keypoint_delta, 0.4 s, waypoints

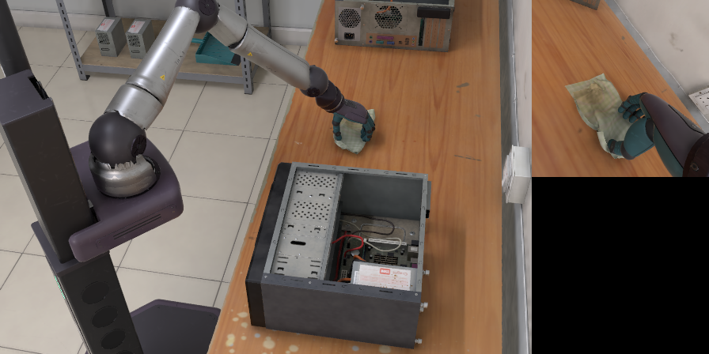R 149 1236 1443, -4 100 -1, 97 4 23, 53, tips 15 16 124, 21 87 125, 4 81 125, -12 79 121, -28 81 109. Camera 1252, -5 69 72, 100 7 0

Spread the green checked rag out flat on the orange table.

R489502497489501497520500505t500491500i500500501m500513500r500508500l500507500
